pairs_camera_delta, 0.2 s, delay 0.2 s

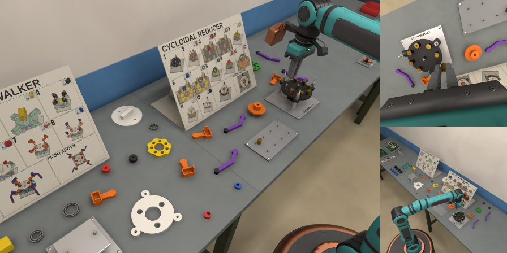R 370 -193 1094, -7 72 69, -77 40 -50, 13. Base. Camera 741, 7 -72 -69

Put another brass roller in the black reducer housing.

position x=+22 y=-25 z=+66 rotation rx=+0.3 ry=+1.8 rz=+1.0 grip=-13 | base forward=+0 left=+0 turn_left=+0.0
